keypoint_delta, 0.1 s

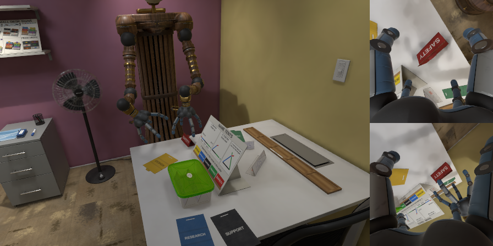R -235 659 1330, 63 75 18, 70 -65 29, 195, tips 0 -107 179, 142 0 161, 0 108 179, -146 0 157. L -20 701 1406, 0 100 -1, -39 1 92, 195, tips 0 108 179, 108 0 179, 0 -108 179, -108 0 179. Base. Camera 814, -2 42 91, 100 5 0

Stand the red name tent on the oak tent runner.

R500500500515486506485515493t500510500i504500496m500488500r500500500 L500511499508498482490502522t500488500i488500500m500512500r512500500 B500500500
